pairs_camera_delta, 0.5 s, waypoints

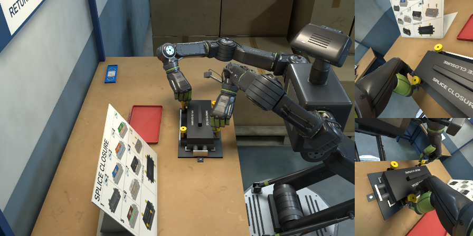R 28 -70 1515, 3 78 62, 55 51 -66, 9, tips 15 30 124, 15 64 125, 7 45 63, -10 42 56, -22 42 51. L 154 36 1378, 2 78 62, 48 -56 68, 10, tips 15 -29 124, 15 -63 125, 7 -45 63, -10 -42 56, -22 -42 51. Base. Camera 996, -2 -78 -63

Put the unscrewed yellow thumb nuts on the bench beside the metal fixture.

R: position x=+0 y=-20 z=-10 rotation rx=+0.0 ry=+1.9 rz=+1.4 grip=-9 thumb thumb_x=+1 thumb_y=+14 thumb_z=-4 index index_x=+2 index_y=-13 index_z=-4 middle middle_x=+0 middle_y=+0 middle_z=+0 ring ring_x=+0 ring_y=+0 ring_z=+0 little little_x=+1 little_y=-1 little_z=+1 | L: position x=-1 y=-14 z=-17 rotation rx=+0.0 ry=+1.9 rz=+1.4 grip=-10 thumb thumb_x=+2 thumb_y=-14 thumb_z=-4 index index_x=+2 index_y=+13 index_z=-5 middle middle_x=+0 middle_y=+0 middle_z=+0 ring ring_x=+0 ring_y=+1 ring_z=+1 little little_x=+1 little_y=+0 little_z=+1 | base forward=+0 left=+0 turn_left=+0.0
